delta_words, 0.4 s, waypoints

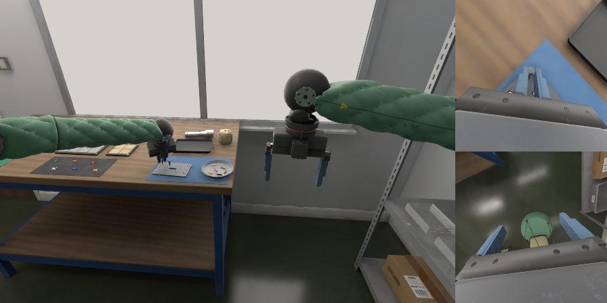R 159 321 464, 0 100 0, 98 0 -19, 110. L -298 522 898, -23 87 44, 89 0 46, 13. Camera 551, 0 47 88, 100 0 0

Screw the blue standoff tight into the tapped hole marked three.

R right 1 L right 3 away 2 tipnear 1 ccw 52
